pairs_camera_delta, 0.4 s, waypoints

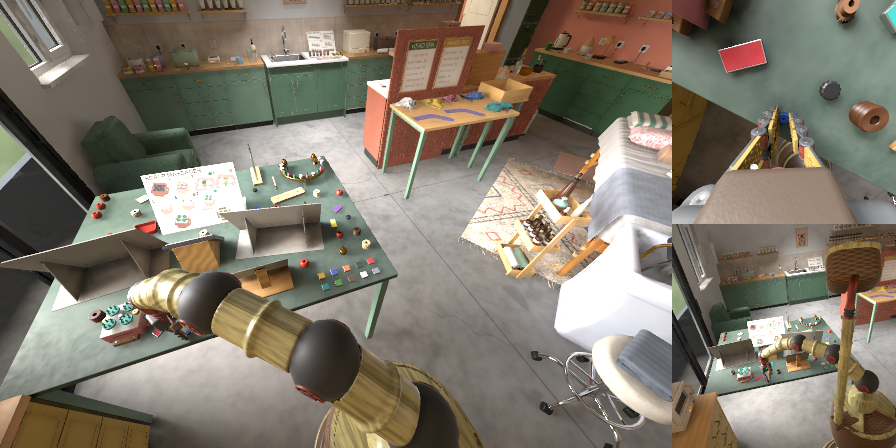R -551 394 906, -1 70 72, 60 -56 56, 16. Base. Camera 949, 1 -70 -72

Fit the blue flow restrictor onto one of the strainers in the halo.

position x=+1 y=-8 z=-8 rotation rx=+0.1 ry=+0.7 rz=+0.2 grip=-3 | base forward=+0 left=+0 turn_left=+0.0
